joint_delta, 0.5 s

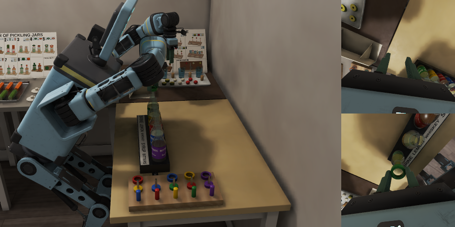R joints 152 1 -88 96 -61 89 -47, 373 84 209, -1 1 -100, -61 -79 0, 38. L joints 149 62 -83 105 111 -114 69, 449 340 260, 0 -1 -100, 34 -94 1, 42. Torso joints 296. Base. Camera 466 -1449 861, -1 89 -46, 100 1 1

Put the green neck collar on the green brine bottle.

R475501478529471470517490 B500500500
